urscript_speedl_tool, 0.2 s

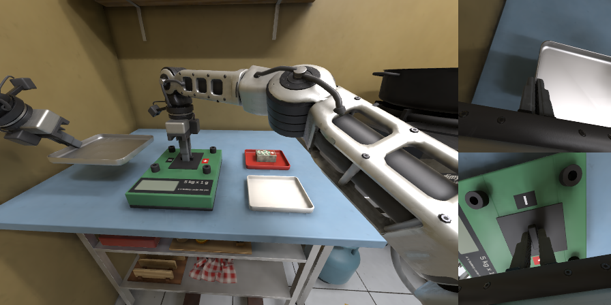R -130 224 414, 0 100 1, 5 -1 100, 13. L -435 173 392, 4 77 64, 100 0 -5, 2. Base. Camera 291, 0 46 89, 100 0 0

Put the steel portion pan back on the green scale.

speedl(in_tool([-0.005, -0.001, -0.040, -0.01, 0.01, 0.01]), a=5) # right
rq_move(184) # right
speedl(in_tool([0.000, 0.000, 0.000, 0.00, 0.00, 0.00]), a=5) # left
rq_move(254) # left
set_base([0.000, 0.000, 0.00])
